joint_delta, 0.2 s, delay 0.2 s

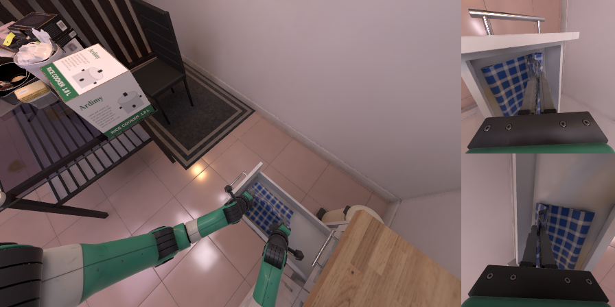R joints -18 9 73 -16 -45 -65, 448 -101 734, 63 0 -78, -78 0 -63, 5. L joints -22 11 70 -19 -47 -60, 448 84 733, 62 1 -78, 78 0 62, 5. Torso joints 286. Base. Camera 246 43 1503, 33 31 -89, 68 -73 0

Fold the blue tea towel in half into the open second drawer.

R514497419531541462495 L476521401499498557495 B500500500
